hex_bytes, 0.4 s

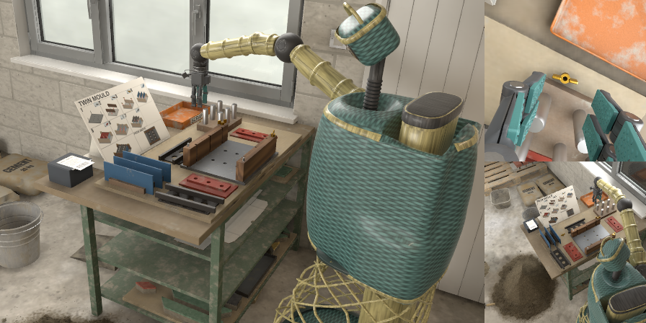R -164 768 2227, 0 100 0, 29 0 96, 54. Base. Camera 1654, 2 43 90, 100 -5 0

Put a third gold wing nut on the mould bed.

8A57E5A1B80780179E849800800800
